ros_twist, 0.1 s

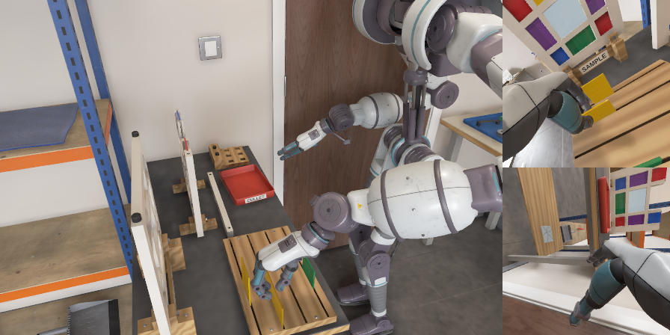R 299 -269 -20, 37 -63 -69, 86 52 -1, 119, tips 21 -14 152, 30 130 154, 6 130 154. L 534 510 57, 9 1 -100, -99 -13 -10, 11, tips 23 -43 152, 30 -73 152, 5 -77 155. Base. Camera 643 1110 774, -9 -85 -53, -99 13 -4

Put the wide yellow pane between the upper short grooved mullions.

right_twist: {linear: {x: 0.000, y: 0.000, z: 0.000}, angular: {x: 0.00, y: 0.00, z: 0.00}}
right_gripper: {position: 0.119}
right_thumb: {thumb_x: 0.000, thumb_y: 0.000, thumb_z: 0.000}
right_index: {index_x: 0.000, index_y: 0.000, index_z: 0.000}
right_middle: {middle_x: 0.000, middle_y: 0.000, middle_z: 0.000}
left_twist: {linear: {x: 0.000, y: 0.000, z: 0.000}, angular: {x: 0.00, y: 0.00, z: 0.00}}
left_gripper: {position: 0.000}
left_thumb: {thumb_x: 0.005, thumb_y: -0.034, thumb_z: -0.005}
left_index: {index_x: 0.000, index_y: 0.040, index_z: -0.014}
left_middle: {middle_x: 0.006, middle_y: 0.030, middle_z: -0.006}
cmd_vel: {linear: {x: 0.000, y: 0.000}, angular: {z: 0.00}}
